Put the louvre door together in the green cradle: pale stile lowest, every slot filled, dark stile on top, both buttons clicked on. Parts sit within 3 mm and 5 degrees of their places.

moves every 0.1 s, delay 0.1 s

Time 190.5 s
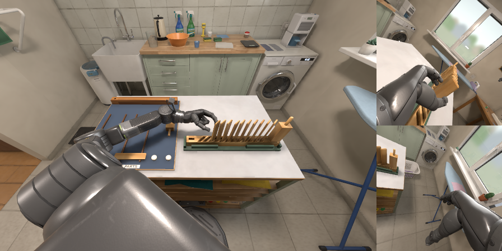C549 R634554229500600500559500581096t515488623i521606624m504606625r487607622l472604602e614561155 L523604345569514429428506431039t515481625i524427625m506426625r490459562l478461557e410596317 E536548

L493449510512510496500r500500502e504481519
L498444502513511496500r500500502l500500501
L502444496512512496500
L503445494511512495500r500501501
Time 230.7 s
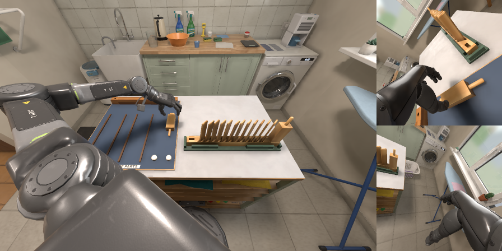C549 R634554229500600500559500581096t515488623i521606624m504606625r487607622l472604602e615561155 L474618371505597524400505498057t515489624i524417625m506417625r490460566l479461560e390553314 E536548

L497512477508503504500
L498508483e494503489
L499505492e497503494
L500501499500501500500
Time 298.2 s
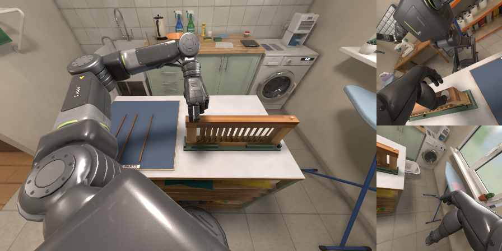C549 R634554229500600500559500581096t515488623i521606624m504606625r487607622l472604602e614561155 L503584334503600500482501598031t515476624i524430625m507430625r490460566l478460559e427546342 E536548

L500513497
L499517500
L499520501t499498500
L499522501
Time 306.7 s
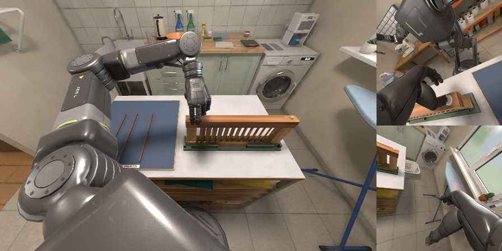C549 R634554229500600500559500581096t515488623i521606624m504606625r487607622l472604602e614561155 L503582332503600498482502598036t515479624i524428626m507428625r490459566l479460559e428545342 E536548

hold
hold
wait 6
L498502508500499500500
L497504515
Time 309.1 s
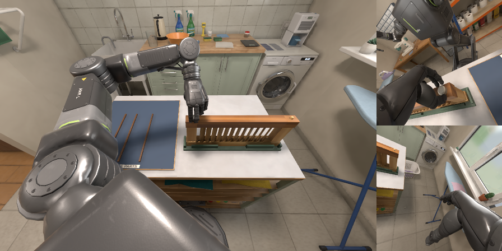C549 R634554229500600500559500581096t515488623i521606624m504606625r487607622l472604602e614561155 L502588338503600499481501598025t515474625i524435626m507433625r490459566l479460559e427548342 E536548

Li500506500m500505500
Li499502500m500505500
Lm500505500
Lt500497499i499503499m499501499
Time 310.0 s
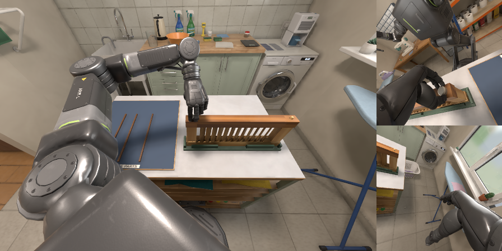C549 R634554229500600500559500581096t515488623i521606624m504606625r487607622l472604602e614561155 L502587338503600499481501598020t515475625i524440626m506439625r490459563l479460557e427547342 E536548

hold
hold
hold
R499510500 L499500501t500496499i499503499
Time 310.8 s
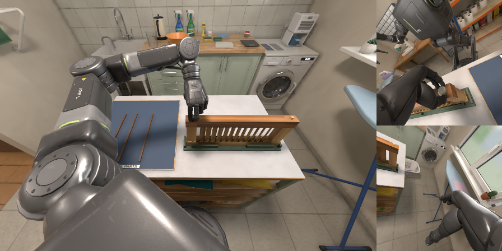C549 R634568228500600500560500580096t515488623i521606624m504606625r487607622l472604602e611575156 L502587338503600499481502598023t515476625i524439626m506438625r490459562l479460556e427547342 E536548

R497557497e472544489 Lt500503500i500497500m500497500
R496556496499503499500e468542489 Lt500505500i500493499m500493500r500500501e499497500
R495556496500503499500e465543493 L499499500t500508500i499487499m500489500r500500502l500500502
R494555495500503500500 L500491500t501504500i499490499m500491500
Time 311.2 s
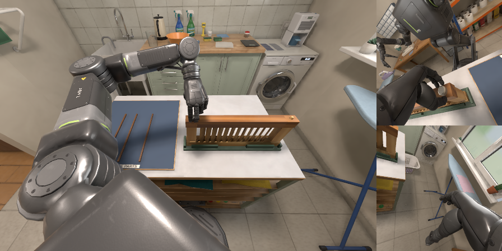C549 R633590227500600499563500577096t515488623i521606624m504606625r487607622l472604602e599592152 L502587338503600499481501598035t514481625i524431626m506431625r490460563l479460557e427547342 E536548

R493556495499503500500 L499483500500501500500t501500500r500500502
R492556494499503500500 L496474497501504499500r500500502l500500501
R491556494499503499500 L491469492501508499500l500500501
R489555493499504499500 L487468488502512498500
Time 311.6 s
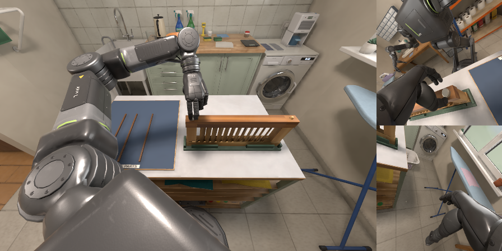C549 R630613224500600499567501575096t515488623i521606624m504606625r487607622l472604602e582605149 L500578337504600500486501599041t515481625i523425625m506426625r490460565l478461559e427544342 E536548

R487556493499504499500 L485470486502515498500e496487497
R485555492500504500500 L485474486502515498500
R485555492500504500500 L486477487502514498500
R484553491499505500500 L490483491502510499500
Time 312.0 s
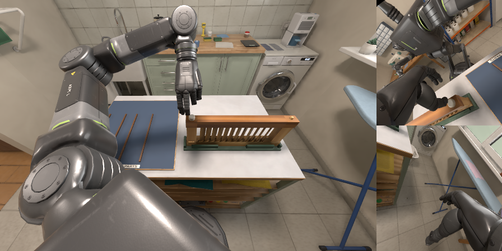C549 R624635221500600498571501571096t515488623i521606624m504606625r487607622l472604602e563612147 L495568332507600502506498600041t515481625i523425625m506426625r490459566l478460559e426540341 E536548

R483554491499505500500 L494488495501507499500
R483553492499504499500 L498494498
R483553492499504499500
R484554492499505500500
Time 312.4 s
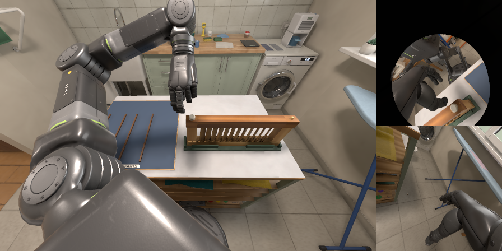C549 R618657217501600497575502566096t515488623i521606624m504606625r487607622l472604602e545615148 L493564330509600503512496599041t515481625i523425625m506426625r490459566l478460559e426539341 E536548

R485554493499505500500
R487554494499504500500e477503507
R488552495499504499500e487500503
R492541495e497498498
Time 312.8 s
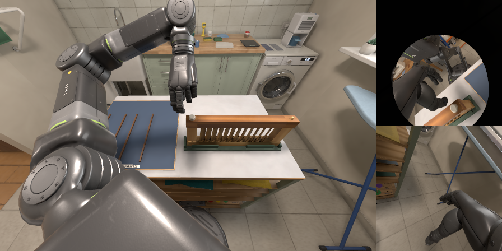C549 R612678215501600495579502561096t515488623i521606624m504606625r487607622l472604602e536617151 L493564330508600503512497599041t515481625i523425625m506426625r490459566l478460559e426539341 E536548

R494529497500502500500e501498497
R498515499e503499497
hold
R501500500
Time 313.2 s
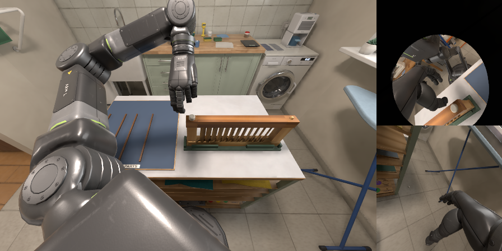C549 R610686214501600495580502560096t515488623i521606624m504606625r487607622l472604602e536616150 L493564330508600503512497599041t515481625i523425625m506426625r490459566l478460559e426539341 E536548

hold
hold
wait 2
R502500501 L502500501
hold
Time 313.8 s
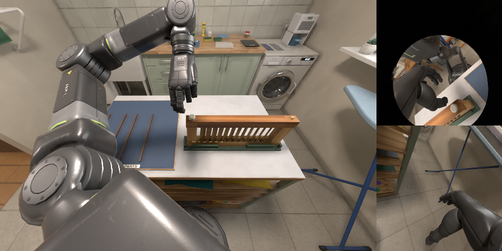C549 R610686214501600495580502560096t515488623i521606624m504606625r487607622l472604602e536616150 L493564330508600503512496599041t515481625i523425625m506426625r490459566l478460559e426539341 E536548

hold
hold
R501499500 B501499499
B505493494
B513482485
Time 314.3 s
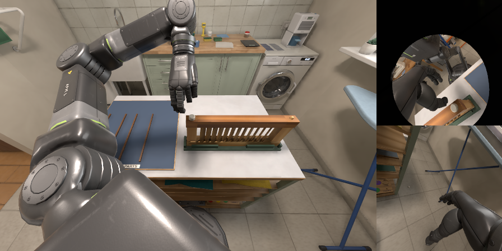C549 R611686214501600495580502560096t515488623i521606624m504606625r487607622l472604602e537616150 L493564330509600503512496599041t515481625i523425625m506426625r490459566l478460559e428539341 E536548

B522469475
L510499500 B528460467
B531456464
B531456464
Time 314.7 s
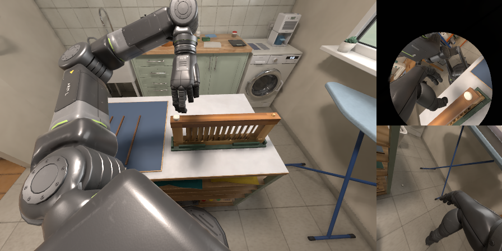C549 R612686214501600495580502560096t515488623i521606624m504606625r487607622l472604602e540616149 L495564330508600502512497599041t515481625i523425625m506426625r490459566l478460559e433539342 E536548

B527461468
B520471476
B511484486
R496497500 B506493493
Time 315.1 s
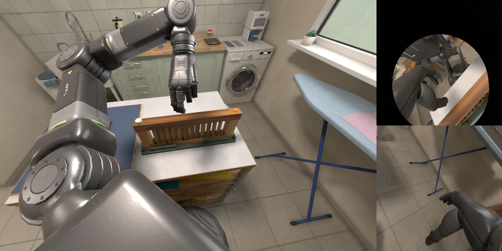C549 R609686214500600495580503560096t515488623i521606624m504606625r487607622l472604602e534616150 L493564330508600502512497599041t515481625i523425625m506426625r490459566l478460559e424539341 E536548

B509491491
B520482482
B530471472
B537463465
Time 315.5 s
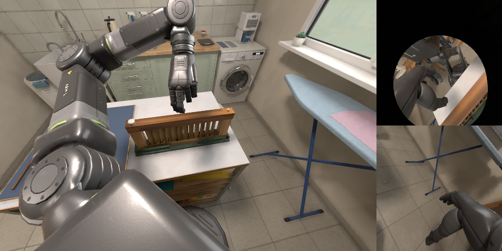C549 R613685214502600495580501560096t515488623i521606624m504606625r487607622l472604602e543616151 L495564330510599503512496599041t515481625i523425625m506426625r490459566l478460559e435539343 E536548

B540460463
B537462466
B531469471
B521479480
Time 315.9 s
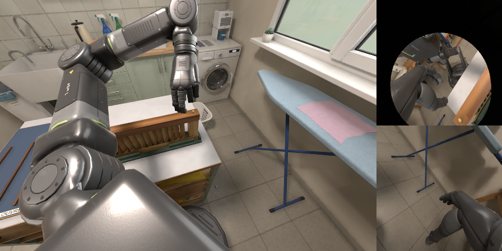C549 R609686213500600495580503560096t515488623i521606624m504606625r487607622l472604602e536616149 L493564330508600502512497599041t515481625i523425625m506426625r490459566l478460559e427539341 E536548

B509491490
B506495494
B515490488
B528481478
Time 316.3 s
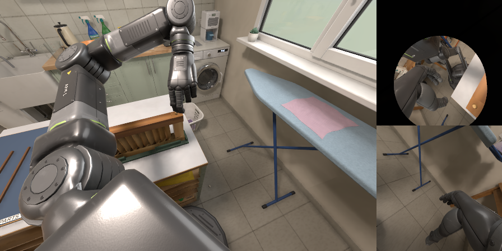C549 R611685214501600495580502560096t515488623i521606624m504606625r487607622l472604602e538616151 L493564330509600503512496599041t515481625i523425625m506426625r490459566l478460559e429539342 E536548

L512501504 B539473469
B545469465
B546468465
B541471468
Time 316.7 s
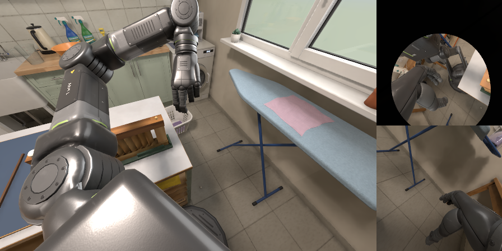C549 R611686214500600495580503560096t515488623i521606624m504606625r487607622l472604602e538616150 L495565330508600502512497599041t515481625i523425625m506425625r490459566l478460559e431539343 E536548

B532477475
B521485483
B509494492
B508496493
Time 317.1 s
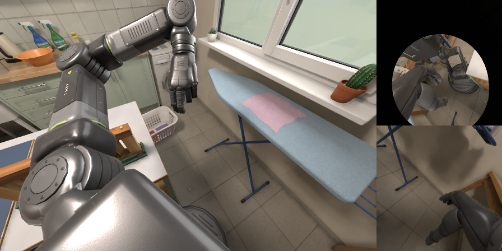C549 R609686213500600495580503560096t515488623i521606624m504606625r487607622l472604602e534616149 L493564329508600502512497599041t515481625i523425625m506425625r490459566l478460559e424539340 E536548

B519492486
B534485475
B545479467
B550476464
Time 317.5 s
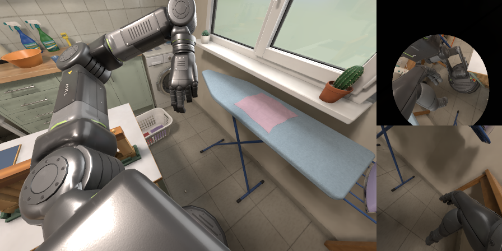C549 R613685215502600496580501560096t515488623i521606624m504606625r487607622l472604602e542617153 L495564331509600503512496599041t515481625i523425625m506425625r490459566l478460559e435539346 E536548

B549476465
B542480469
B531485477
B516492487
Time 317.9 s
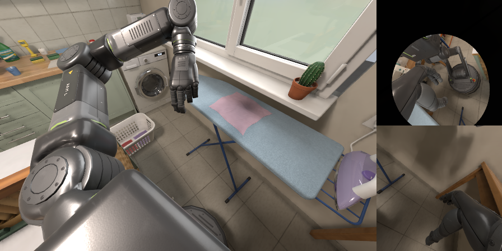C549 R609686213500600495580503560096t515488623i521606624m504606625r487607622l472604602e535616149 L493565330508600502512497599041t515481625i523425625m506425625r490459566l478460559e426539341 E536548

hold
hold
hold
hold
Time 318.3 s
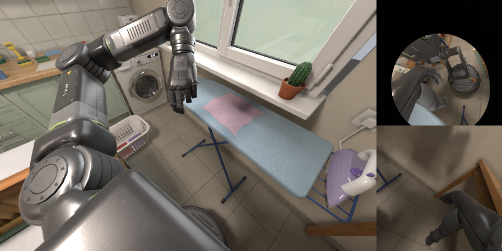C549 R611686214501600495580502560096t515488623i521606624m504606625r487607622l472604602e537616150 L493564330509600503512496599041t515481625i523425625m506425625r490459566l478460559e426539341 E536548

hold
hold
hold
hold
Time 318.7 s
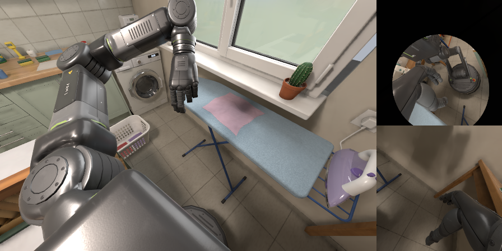C549 R610686214501600495580502560096t515488623i521606624m504606625r487607622l472604602e536616150 L494564330508600502512497599041t515481625i523425625m506425625r490459566l478460559e426539341 E536548

hold
hold
hold
E507509
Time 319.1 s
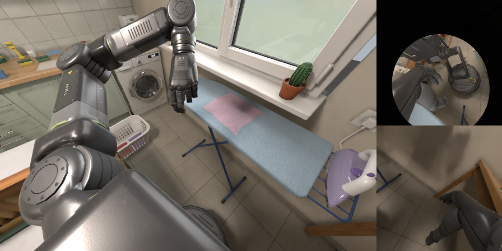C549 R611686214501600495580502560096t515488623i521606624m504606625r487607622l472604602e537616150 L494564330508600503512497599041t515481625i523425625m506425625r490459566l478460559e426539341 E536548

E524530
E543556
E554569
E547560
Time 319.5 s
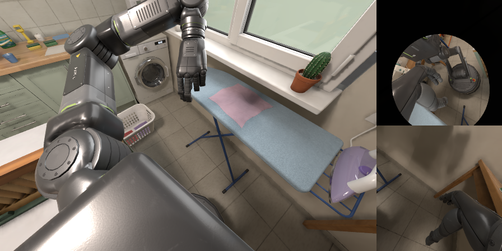C557 R608683203500600495586502550096t515488623i521606624m504606625r487607622l472604602e527613149 L505562332509600502523497597041t515481625i523425625m506425625r490459566l478460559e439536350 E542556

hold
hold
hold
hold
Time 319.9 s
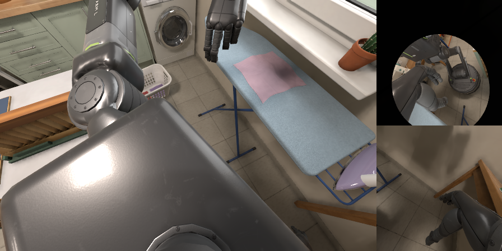C567 R604680192500600495592502539096t515488623i521606624m504606625r487607622l472604602e516610149 L518559333509600500535497594041t515481625i523425625m506425625r490459566l478460559e455534360 E550566

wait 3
Li500499501
Lt500506501i499492502m500508497
Lt499517501i496481501m499525479
Lt500526499i494475498m499528463
Lt500524497i494478496m500519458
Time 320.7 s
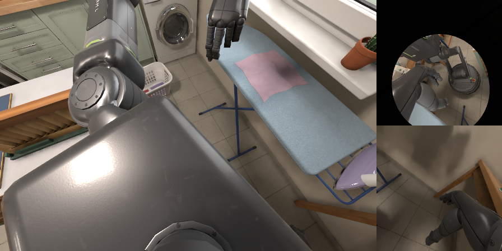C567 R604680192500600495592502539096t515488623i521606624m504606625r487607622l472604602e516610149 L518559333509600500535497593049t515492626i521412627m505444613r490459566l478460559e455534360 E550566

Lt500516497i495487497m501507474
Lm501502486
Lm501501494
hold
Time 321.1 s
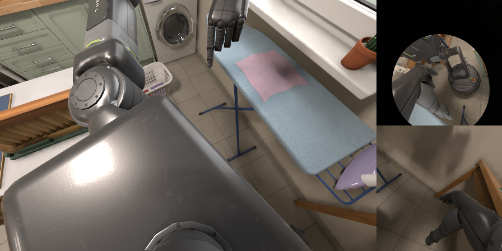C567 R604680192500600495592502539096t515488623i521606624m504606625r487607622l472604602e516610149 L518559333509600500535497593072t515513623i515394623m506457577r490459566l478460559e455534360 E550566

L502504499500502500500t500490502i500505502
L504513496501505499500t500488502i500510502
L505525492501509499500t500488501i500511502
L506538489502514498500t500489500i500512500
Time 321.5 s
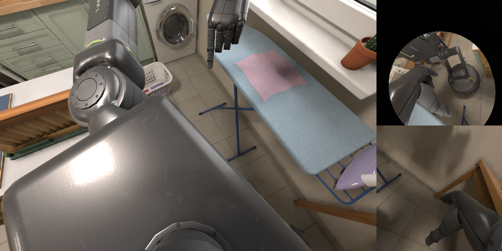C567 R604680192500600495592502539096t515488623i521606624m504606625r487607622l472604602e516610149 L519562332510600501539495592058t515503625i515402626m506457574r490459566l478460559e457535361 E550566

L506546487503518498500t500490500i500511500
L504549487503519498500t500489500i500510500e510513502
L500550488502520497500t500489500i500511500
L496550489502520497500t500490500i500511500
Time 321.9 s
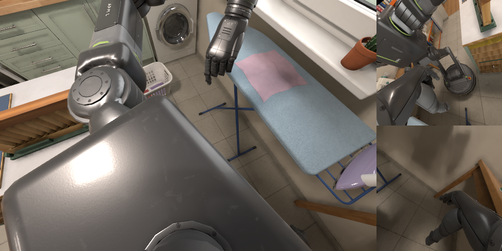C567 R604681192500600495592502539096t515488623i521606624m504606625r487607622l472604602e516610149 L520581327512599502560491580039t515490625i515415626m506457574r490459566l478460559e460542362 E550566

L493549490502520497500t500498500i500503500m500500499l501500500
L491548492503520498500t500502500i500501500m500499500
L488548493503519498500t500498500i500502500e500516500
L486548494502519498500e496516500
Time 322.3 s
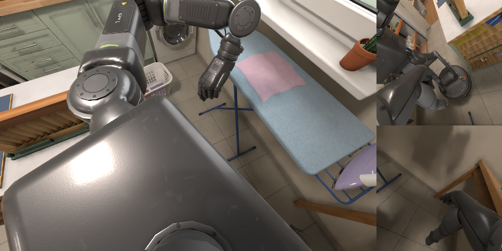C567 R604681192500600495592502539096t515488623i521606624m504606625r487607622l472604602e516611149 L517601323516599501579486560032t515486625i515422626m506456574r490459566l479460559e461550362 E550566

L484547495502520497500t500498499e495516499
L482547496502520497500t500498500m500501500e493517498
L480548497502520498500t500499500e492517498
L478548498502520498500
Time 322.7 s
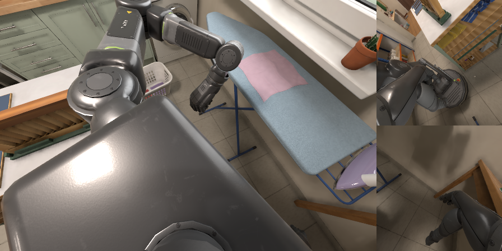C567 R604680192500600495592502539096t515488623i521606624m504606625r487607622l472604602e516610149 L510619321520598499592482536027t515482624i515425626m506456574r490459566l479460559e459555361 E550566

L478547499503519498500
L477547500503519498500
L477547501502520498500
L476548501502520498500
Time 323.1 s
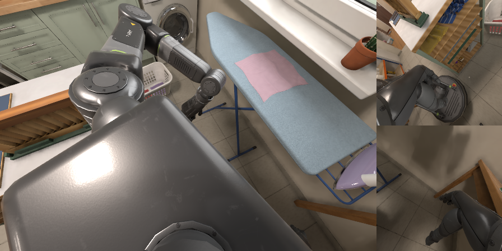C567 R604680192500600495592502539096t515488623i521606624m504606625r487607622l472604602e516610149 L501639321522597496597478509026t515482625i515425626m506457574r490459566l479460559e455563359 E550566

L476548502502520498500
L475548503502520498500
L476548504502520498500e494513495
L476548504502520498500
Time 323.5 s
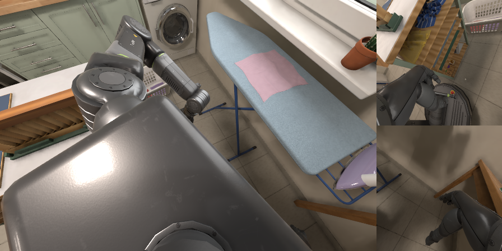C567 R604680192500600495592502539096t515488623i521606624m504606625r487607622l472604602e516610149 L491658321523597492595475482026t515482625i515425626m506457574r490459566l479460559e452569357 E550566

L478549504502520498500
L478549505502519498500
L479550505502520498500
L480550506503520498500
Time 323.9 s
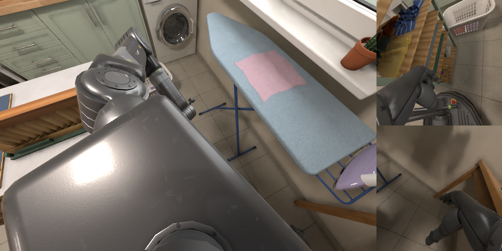C567 R604680192500600495592502539096t515488623i521606624m504606625r487607622l472604602e517610149 L482679323524596488586474456026t515482625i515425626m506457574r490459566l479460559e452577355 E550566

L482550506502520498500
L484551506502519498500
L487552506502519499500
L489552506502519499500
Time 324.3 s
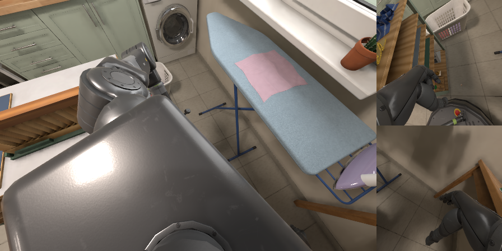C567 R604680192500600495592502539096t515488623i521606624m504606625r487607622l472604602e517610149 L475700325523596484570473434026t515482625i515425626m506457574r490459566l479460559e455587350 E550566

L491553506502520499500
L493552506502519498500
L496547505502517499500
L498536505502513499500
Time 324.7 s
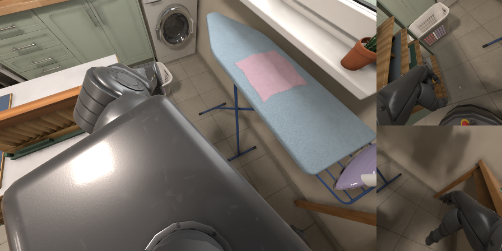C567 R604680192500600495592502539096t515488623i521606624m504606625r487607622l472604602e517610149 L471721327520596481549473417026t515482625i515425626m506457574r490459566l479460559e460600341 E550566

L500523504501508499500
L500510502501504500500
hold
hold
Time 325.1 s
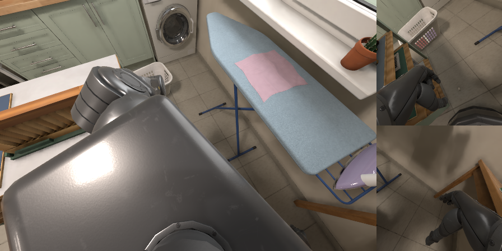C567 R604680192500600495592502539096t515488623i521606624m504606625r487607622l472604602e517610149 L471729328519596480540474412026t515482625i515425626m506457574r490459566l479460559e462605337 E550566

hold
hold
R501502500 L500501501
R501505500e500505499 L500505501e501505501
R500509500e500509499 L500510500e501510502
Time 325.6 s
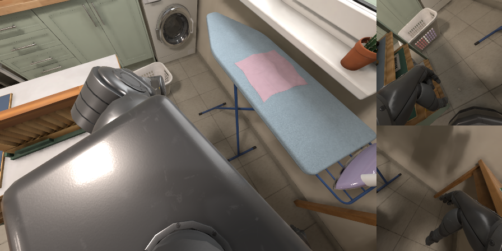C567 R604681192500600495592502538096t515488623i521606624m504606625r487607622l472604602e517611149 L471730328519596481540475412026t515482625i515425626m506457574r490459566l479460559e462605337 E550566

R500514500e500513499 L500514499e501515503
R500517500e500516499 L500517500e500518503
R500522500e501519500 L500521500e500522503
R500525500e501521500 L500525500499500500500e501525502
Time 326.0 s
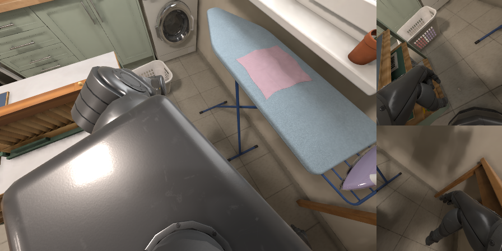C567 R602680191500600495592502539096t515488623i521606624m504606625r487607622l472604602e515610148 L469729326519596481540475412026t515482625i515425626m506457574r490459566l479460559e461606337 E550566

R501529500e502522501 L500528500e502528500
R501528500e502521501 L500527500e502527500
R500524500499500501500e501520501 L500524499e501525502
R500521501e500519500 L500521500e501523504
